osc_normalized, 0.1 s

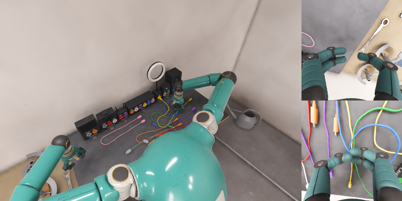R 402 -362 42, 0 0 -100, 95 30 0, 0, tips 0 -7 130, 12 4 131, -12 4 132. L 378 396 146, 11 6 -99, -42 91 1, 24, tips 0 21 130, 12 -20 131, -12 -20 131. Base. Camera -185 217 994, 60 -35 -72, -56 -83 -6

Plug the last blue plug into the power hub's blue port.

[-0.002, -0.018, -0.013, 0.000, 0.000, 0.000, 1.00, 0.000, 0.000, 0.000, 0.000, 0.000, 0.000, 0.000, 0.000, 0.000, 0.000, 0.000, 0.000, 0.000, 0.000, 0.000, 0.61, 0.000, 0.000, 0.000, 0.000, 0.000, 0.000, 0.000, 0.000, 0.000, 0.000, 0.000, 0.000]
